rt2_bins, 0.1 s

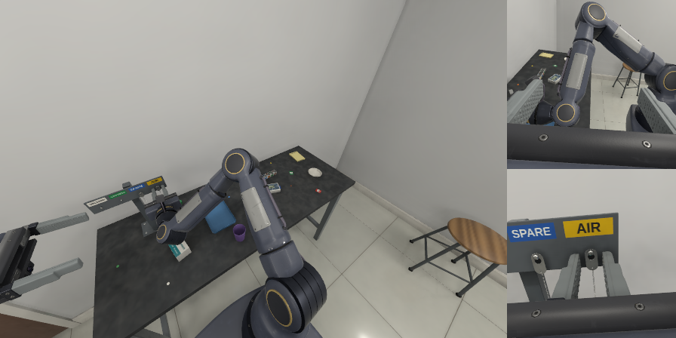R 639 -59 269, 99 -11 -1, -11 -99 0, 25. L 393 110 452, -12 -98 -15, -99 11 5, 110. Base. Camera 38 -54 780, 58 -49 -65, -64 -77 0

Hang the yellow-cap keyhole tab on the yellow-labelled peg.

0 125 128 128 128 128 128 197 128 128 128 128 128 128 0 128 128 128
